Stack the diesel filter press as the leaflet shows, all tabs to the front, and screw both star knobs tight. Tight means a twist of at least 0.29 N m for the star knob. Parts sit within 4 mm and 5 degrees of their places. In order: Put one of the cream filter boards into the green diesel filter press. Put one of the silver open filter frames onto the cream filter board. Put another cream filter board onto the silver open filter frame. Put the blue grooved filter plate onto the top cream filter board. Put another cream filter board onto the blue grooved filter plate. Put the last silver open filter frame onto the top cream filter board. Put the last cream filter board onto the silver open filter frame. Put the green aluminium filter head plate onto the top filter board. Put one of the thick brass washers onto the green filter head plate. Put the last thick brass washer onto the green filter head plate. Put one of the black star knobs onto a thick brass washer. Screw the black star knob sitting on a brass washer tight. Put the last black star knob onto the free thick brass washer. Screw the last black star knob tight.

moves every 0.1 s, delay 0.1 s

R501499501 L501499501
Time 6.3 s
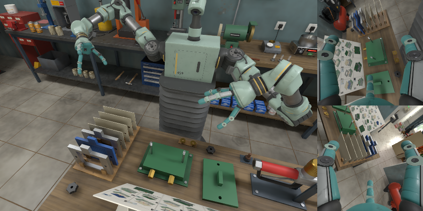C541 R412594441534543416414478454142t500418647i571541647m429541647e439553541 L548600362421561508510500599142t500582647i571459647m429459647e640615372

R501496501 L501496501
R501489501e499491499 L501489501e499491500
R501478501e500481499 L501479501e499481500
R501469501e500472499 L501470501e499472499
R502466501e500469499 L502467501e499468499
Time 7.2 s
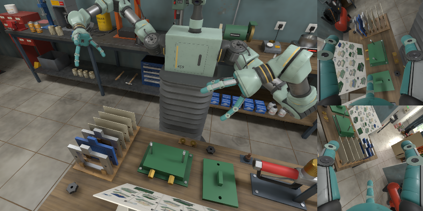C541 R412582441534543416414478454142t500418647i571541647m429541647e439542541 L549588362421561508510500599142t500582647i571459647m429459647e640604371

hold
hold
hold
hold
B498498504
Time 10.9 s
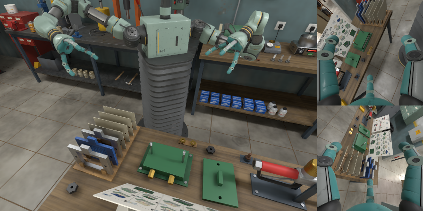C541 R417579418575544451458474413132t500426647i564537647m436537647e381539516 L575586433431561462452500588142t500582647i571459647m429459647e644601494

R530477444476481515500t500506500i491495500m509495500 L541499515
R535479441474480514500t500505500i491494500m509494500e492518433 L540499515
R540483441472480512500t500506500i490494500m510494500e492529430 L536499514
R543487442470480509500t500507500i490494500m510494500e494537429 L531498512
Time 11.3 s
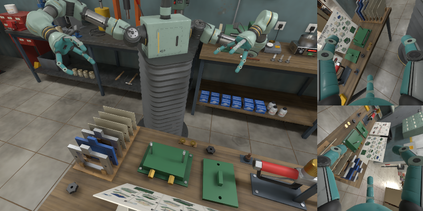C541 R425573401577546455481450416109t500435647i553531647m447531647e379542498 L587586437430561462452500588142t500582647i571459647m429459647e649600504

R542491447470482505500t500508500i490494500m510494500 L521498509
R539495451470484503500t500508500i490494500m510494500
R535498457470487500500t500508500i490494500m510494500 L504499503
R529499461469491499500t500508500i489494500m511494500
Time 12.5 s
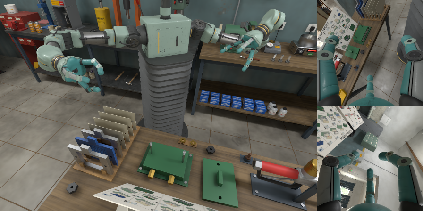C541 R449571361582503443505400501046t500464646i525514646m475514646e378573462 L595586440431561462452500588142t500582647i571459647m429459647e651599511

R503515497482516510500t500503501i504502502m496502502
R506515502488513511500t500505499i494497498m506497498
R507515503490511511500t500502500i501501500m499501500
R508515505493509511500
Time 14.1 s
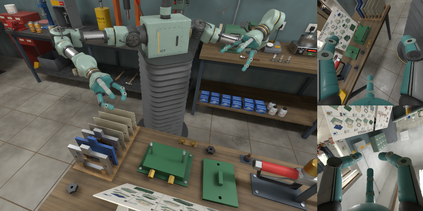C541 R462596367563522426561427531044t500470647i526515646m474515646e378569463 L595586440430561462452500588142t500582647i571459647m429459647e651599510

R505542540500480535500
R498541540501478534500
R491540540501477533500
R485539541501475532500
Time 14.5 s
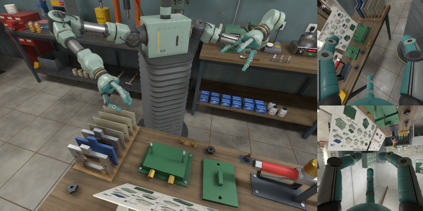C541 R465611380563546438577454545044t500470647i526515646m474515646e383551462 L595586440430561462452500588142t500582647i571459647m429459647e651599510

R478537541500474530500
R472536542501472529500
R466534542501470527500
R461531543501469525500
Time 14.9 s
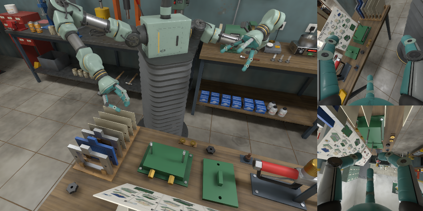C541 R459624393559567455573479565044t500470647i526515646m474515646e390539461 L596586440430561462452500588142t500582647i571459647m429459647e651599510

R457528543502468523500
R454524544502467521500
R458521539502470518500
R467521530501476513500
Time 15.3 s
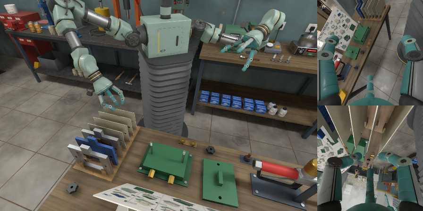C541 R447634406551582475550495586044t500470647i526515646m474515646e393533462 L595586440430561462452500588142t500582647i571459647m429459647e651599510

R479518520501485508500
R489512511
hold
R498501502500499501500
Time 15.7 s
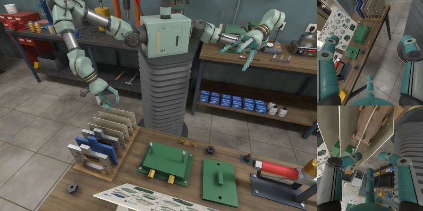C541 R438640415546588487531498595044t500470647i526515646m474515646e393533463 L595586440430561462452500588142t500582647i571459647m429459647e651599510

hold
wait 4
R500497502 L500498502
hold
L500498503
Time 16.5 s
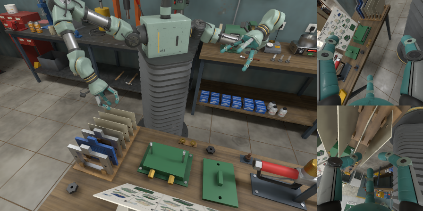C541 R438641415545588487530498595044t500470647i526515646m474515646e393533462 L595586440430561462452500588142t500582647i571459647m429459647e651599510

hold
hold
hold
R501509503t500503500i498498500m502498500
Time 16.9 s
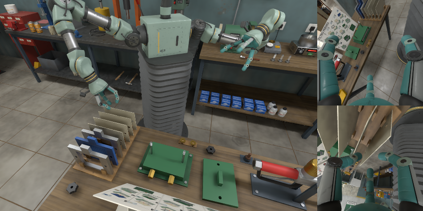C541 R438640415545588487530498595044t500470647i526515646m474515646e393533463 L595586440431561462452500588142t500582647i571459647m429459647e651599510

R502519505t500505500i496498500m504498500
R502527506t500505500i496498500m504498500
R501528504t500505500i496498500m504498500
R500520503t500505500i496498500m504498500
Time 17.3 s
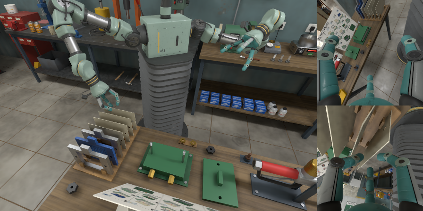C541 R438646416545588487530498595035t500475647i522513646m478513646e392536460 L596586440431561462452500588142t500582647i571459647m429459647e651599510

Rt500505500i496498500m504498500
Rt500505500i496498500m504498500
Rt500505500i496497500m504497500
Rt500505500i496497500m504497500
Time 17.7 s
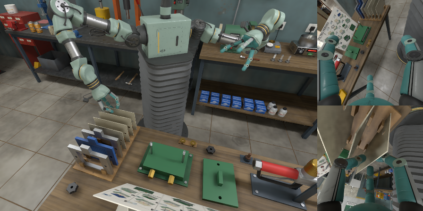C541 R438650416545588487530498595024t500482647i518511647m482511647e391540458 L595586440431561462452500588142t500582647i571459647m429459647e651599510

Rt500505500i496497500m504497500
Rt500505500i496498500m504498500
Rt500505500i496498500m504498500
Rt500505500i496498500m504498500
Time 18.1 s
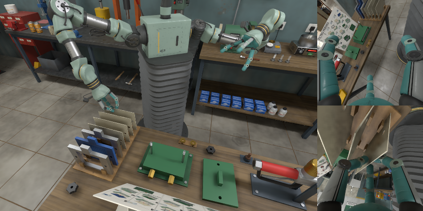C541 R438650416545588487530498595013t500488647i514508647m486508647e391540458 L595586440431561462452500588142t500582647i571459647m429459647e651599510

Rt500505500i496498500m504498500
Rt500501500i495497500m505497500
Ri500499500m505497500
Rm506496499
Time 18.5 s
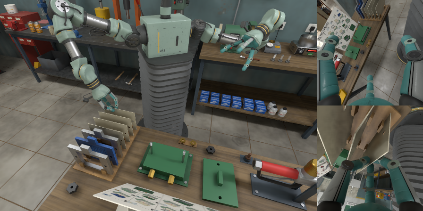C541 R438650416545588487530498595006t500490647i510506647m490506648e391540458 L595586440430561462452500588142t500582647i571459647m429459647e651599510

Rt500502499i498498499m502498499
Rt500506497i493496497m505496496
R500499501t500509495i489494494m509494493
R500497501t500511494i489493493m511493492
R500489501t500510495m510493494
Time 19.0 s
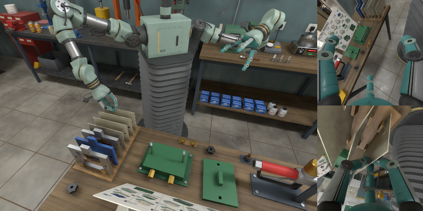C541 R438650416545588487530498595001t500491647i507505646m493505646e391540458 L595586440430561462452500588142t500582647i571459647m429459647e651599510

R500479501i492493495m509493494
R500470501
R503466502501501499500
R513468502507506493500
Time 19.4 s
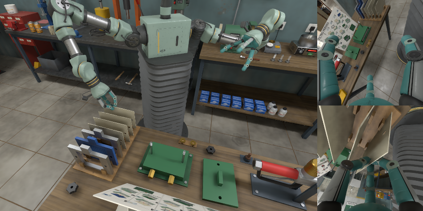C541 R438646416545588487530498595000t500491646i507505646m494505646e392536460 L595586440430561462452500588142t500582647i571459647m429459647e651599510

R525472502515511487500
R535475502522514482500
R539476504525516479500m508492494
R538477506527516477500
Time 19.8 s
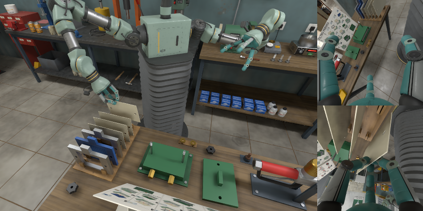C541 R445637417553585493538484591000t500491646i507505646m494505646e393533462 L596586440430561462452500588142t500582647i571459647m429459647e651599510

R535477509527516476500
R531480511528516476500
R527482512528515477500
R524484512528515477500
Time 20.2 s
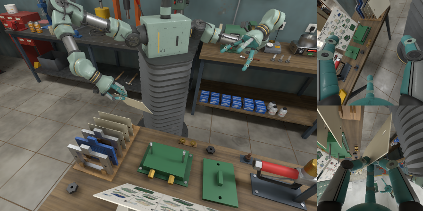C541 R457630419572569504544450574000t500491646i507505646m494504646e390539461 L595586440430561462452500588142t500582647i571459647m429459647e651599510

R521486512529514477500
R518488511529514477500
R515490511529513477500i493492495m507492495
R513492510529513477500
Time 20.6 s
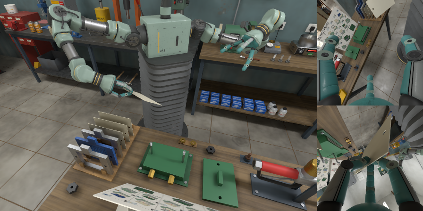C541 R464625422588547509538420547000t500491646i507505646m494504646e385549461 L595586440431561462452500588142t500582647i571459647m429459647e651599510

R512494510529513477500
R512495509529512476500i490494494m510494494
R511496508529511476500
R510496506529510475500 L500499501
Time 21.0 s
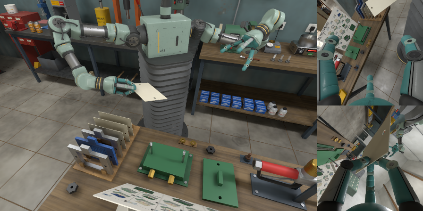C541 R469622425598521507520403515000t500491647i507504646m494504646e380561462 L595586440430561462452500588142t500582647i571459647m429459647e651599510

R509497504529509476500
R509498503529509475500
R509499501529508475500
R509500499529507474500
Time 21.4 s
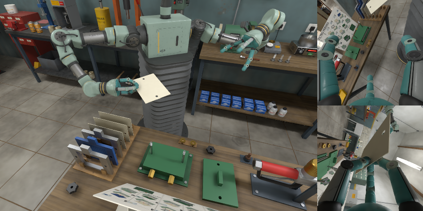C541 R472621425600493499493402484000t500491646i506505646m494505646e377577464 L595586440430561462452500588142t500582647i571459647m429459647e651599510

R509500498528506475500
R507500498520504482500
R504499499512503489500
hold
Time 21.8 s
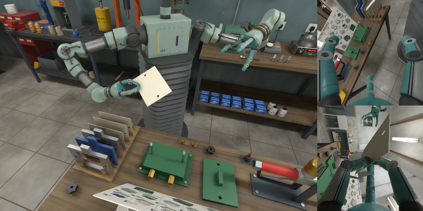C541 R474620424594469486466416458000t500491646i506505646m494505646e376596469 L595586440431561462452500588142t500582647i571459647m429459647e651599510

hold
R500499502500500500500
hold
R500499501501500499500
R503500499508501492500
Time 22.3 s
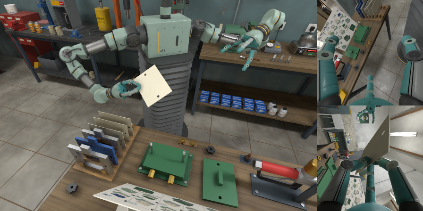C541 R475620424593466484463419455000t500491646i506505646m494505646e376599470 L595586440430561462452500588142t500582647i571459647m429459647e651599510

R506501495516503484500
R508502492523504477500
R509503489526504474500
R510504486527504472500
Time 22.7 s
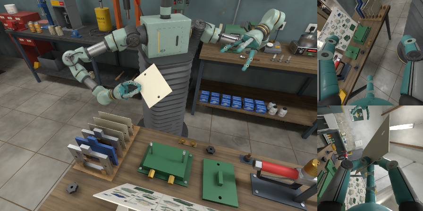C541 R476620422587457477452431446000t500491646i506505646m494505646e378607473 L595586440430561462452500588142t500582647i571459647m429459647e651599510

R511505484527503472500
R511506481527503471500
R511507479527502471500
R511508477527502471500
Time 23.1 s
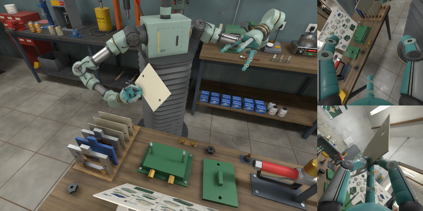C541 R479622417571442459434466433000t500492646i506505646m494505646e385626477 L595586440431561462452500588142t500582647i571459647m429459647e651599510

R512509475527501471500
R513510473526501471500
R514512471526500471500
R515513468526500471500
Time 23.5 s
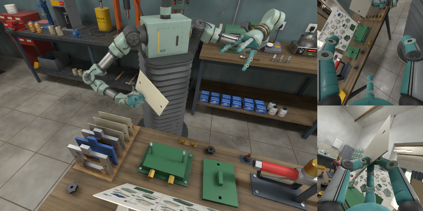C541 R482625408550437441429508430000t500492646i506505646m494505646e395641479 L596586440431561462452500588142t500582647i571459647m429459647e651599510

R516514467527499471500
R518515466527498471500
R519516465527498471500
R521517465527497471500
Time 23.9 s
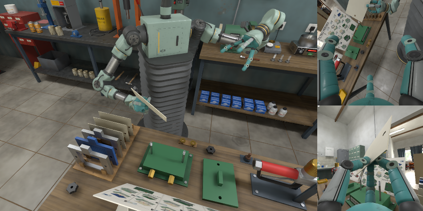C541 R486629397531443424438549438000t500491646i506505646m494505646e408652478 L596586440430561462452500588142t500582647i571459647m429459647e651599510

R523517465527496472500
R526517466527495472500e539515479
R528516466526495472500
R531515468526494472500
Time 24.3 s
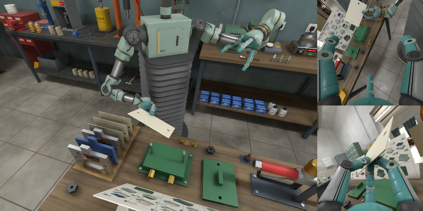C541 R493635385519459411461580455000t500491646i506505646m494505646e421659474 L596586440430561462452500588142t500582647i571459647m429459647e651599510

R533513470526493472500
R532513476523493475500
R527512482518493480500
R518509490512495488500
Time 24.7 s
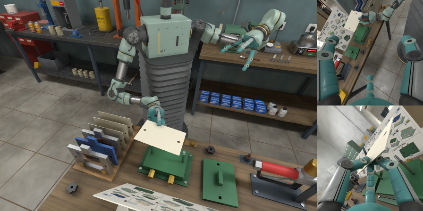C541 R502641375515479404491597477000t500491646i506505646m494505646e432661466 L596586440430561462452500588142t500582647i571459647m429459647e651599510

hold
hold
R500499501501500499500
hold
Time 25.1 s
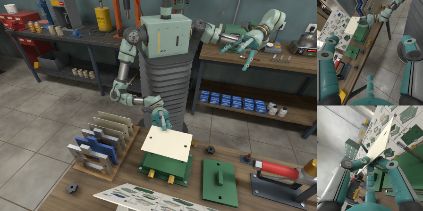C541 R507643372518487402502599487000t500491646i506505646m494505646e436661463 L596586440430561462452500588142t500582647i571459647m429459647e651599510

hold
R498510501
R498521501501500500500
R498527501
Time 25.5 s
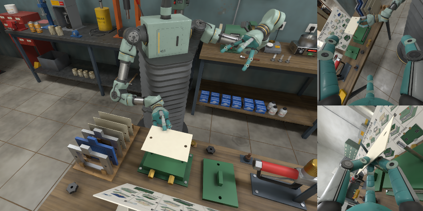C541 R507644372517487402502599487000t500491646i506505646m494505646e436661464 L596586440430561462452500588142t500582647i571459647m429459647e651599510

R499525501502501500500
R499520501502501500500
R499518501505500500500
R499519501510500501500
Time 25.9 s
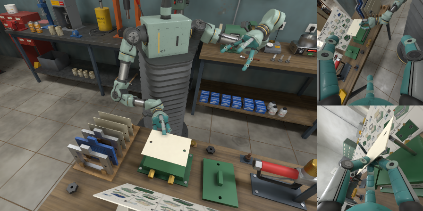C541 R507652372517489402502599489000t500491646i506505646m494505646e437663466 L596586440430561462452500588142t500582647i571459647m429459647e651599510

R498523501517500501500
R498527501522500502500
R499528501525500502500
R499525501526499502500
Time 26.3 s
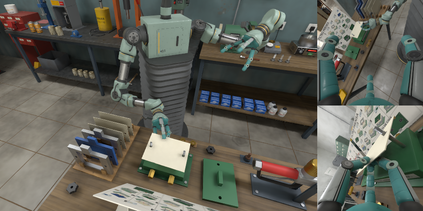C541 R507659372517503401501600503000t500491646i506505646m494505646e436662466 L596586440430561462452500588142t500582647i571459647m429459647e651599510

R500519501526499502500
R499513500524499502500
R499509501522499502500
R499505501516499501500
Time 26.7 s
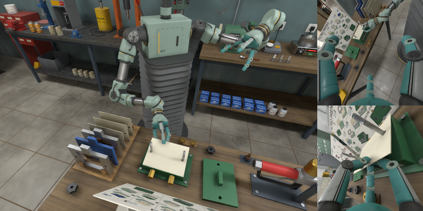C541 R507667372517529406500595530000t500492646i506505646m494505646e435660461 L596586440430561462452500588142t500582647i571459647m429459647e651599510

R499502501509499501500
hold
hold
hold
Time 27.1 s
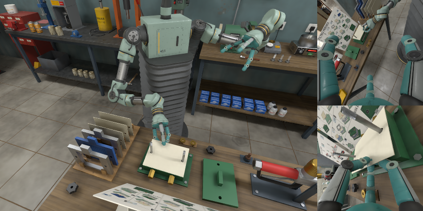C541 R507669373518542411498591542001t500492646i506506646m494506646e435657457 L596586440430561462452500588142t500582647i571459647m429459647e651599510

hold
hold
hold
R498499500
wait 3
R499499501i491493494
R499499502t500500498i499497497m501497497
R500499503t500486500i513505500m487505500
Rt500476501i522511501m478511501
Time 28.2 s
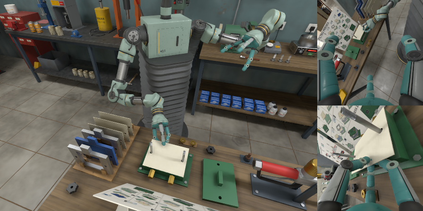C541 R507670373517542411498591542002t500490646i507506645m493506646e435657456 L596586440430561462452500588142t500582647i571459647m429459647e651599510

R500499504t500478500i524513501m477512501
R500500505t500486500i522514501
R500501507i518515501m493504500
R501502511i515514501
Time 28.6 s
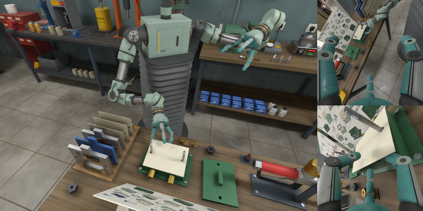C541 R508668374517542411497591542049t500466646i528510645m471517646e435657456 L596586440430561462452500588142t500582647i571459647m429459647e651599510

R503503518i512513501
R505502524500500499500e502506509
R505497522497497502500i506513501e498503507
R505489513492492506500i503513502
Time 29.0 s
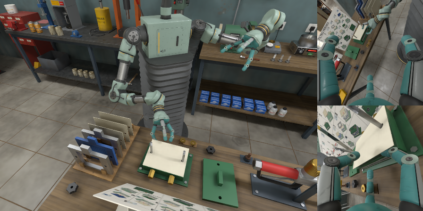C541 R509668378517542411497591542058t500465646i538513645m470517647e435659458 L596586440430561462452500588142t500582647i571459647m429459647e651599510

R502476499484484515500i498511502
R501461486476476522500i492497501
R500453482469470529500i491493500
R499450482465467534500i493493500
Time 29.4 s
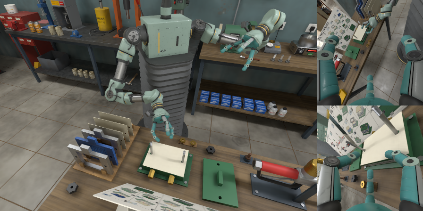C541 R510661378527530408476594524059t500465646i536523647m470518647e431656457 L596586440430561462452500588142t500582647i571459647m429459647e651599510

R499452487463465537500
R498454492463465538500
R496459497462465539500
R493463501462466539500i500499500
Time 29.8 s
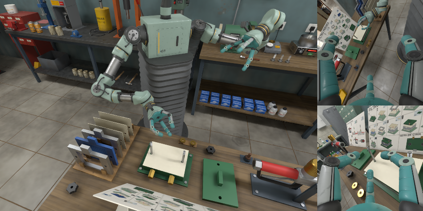C541 R511646374552511415441576474054t500465646i530518647m470518647e416641448 L596586440430561462452500588142t500582647i571459647m429459647e651599510

R490467504461466539500
R487471506460467539500
R483474506459468538500
R479477506458468538500
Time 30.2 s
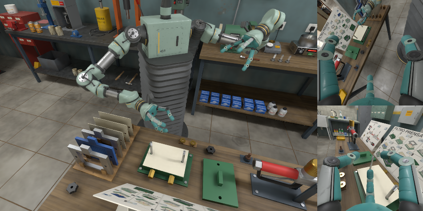C541 R509636375576507435436528429054t500465646i531517647m470518647e403622443 L596586440430561462452500588142t500582647i571459647m429459647e651599510

R474480505458469537500
R470482504457469537500
R466485503456469536500e487484507
R462486500456469536500
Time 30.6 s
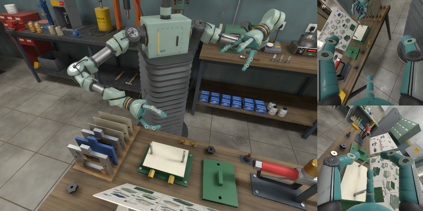C541 R502630377589516458464469412054t500465646i531517647m470518647e395610444 L596586440430561462452500588142t500582647i571459647m429459647e651599510

R458487497456468535500
R455487494455468534500
R451488491455467533500
R448488488456466533500
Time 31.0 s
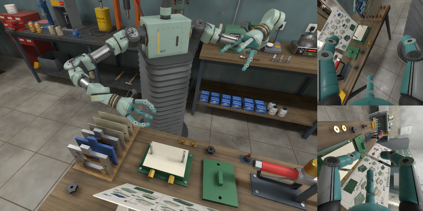C541 R489626376590536476512426434054t500465646i531517647m470518647e391605445 L595586440430561462452500588142t500582647i571459647m429459647e651599510

R444488484457466533500
R442488481458465534500
R439489477459464534500
R437489475461462535500
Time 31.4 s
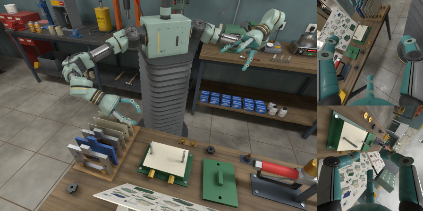C541 R472624371580558486556419485054t500465646i531517647m470518647e392600443 L595586440430561462452500588142t500582647i571459647m429459647e651599510

R436490472464460535500
R436492470466458537500
R437495469471456538500
R440500469475455539500
